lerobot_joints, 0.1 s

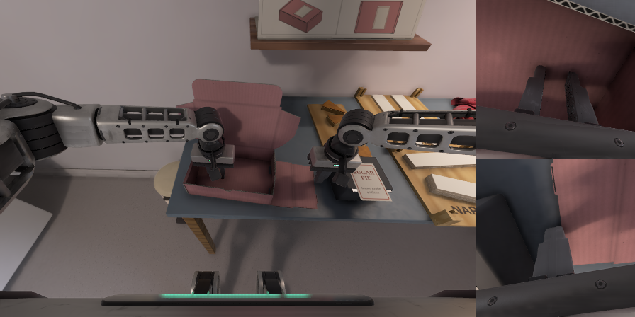R joints 84 56 -111 111 76 -67 61, 385 -246 27, 0 0 -100, 6 100 0, 0. L joints 74 25 -99 96 73 -76 71, 409 65 15, 1 0 -100, 7 100 0, 25. Torso joints 405. Base. Head 0 53. Camera 112 0 490, 60 0 -80, 0 -100 0
{"right_j1.pos": 83.6, "right_j2.pos": 56.0, "right_j3.pos": -111.0, "right_j4.pos": 110.5, "right_j5.pos": 76.5, "right_j6.pos": -66.9, "right_j7.pos": 61.3, "right_grip.pos": 0, "left_j1.pos": 73.8, "left_j2.pos": 24.6, "left_j3.pos": -99.3, "left_j4.pos": 95.9, "left_j5.pos": 73.0, "left_j6.pos": -76.0, "left_j7.pos": 70.9, "left_grip.pos": 22, "t1.pos": 405.2, "forward.pos": 0.0, "left.pos": 0.0, "turn_left.pos": 0.0, "pan.pos": -0.1, "tilt.pos": 53.0}

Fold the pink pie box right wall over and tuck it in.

{"right_j1.pos": 81.8, "right_j2.pos": 54.9, "right_j3.pos": -111.3, "right_j4.pos": 108.8, "right_j5.pos": 75.2, "right_j6.pos": -65.4, "right_j7.pos": 61.7, "right_grip.pos": 0, "left_j1.pos": 72.6, "left_j2.pos": 24.3, "left_j3.pos": -100.1, "left_j4.pos": 94.6, "left_j5.pos": 72.1, "left_j6.pos": -74.8, "left_j7.pos": 70.5, "left_grip.pos": 22, "t1.pos": 404.2, "forward.pos": 0.0, "left.pos": 0.0, "turn_left.pos": 0.0, "pan.pos": -0.1, "tilt.pos": 53.0}
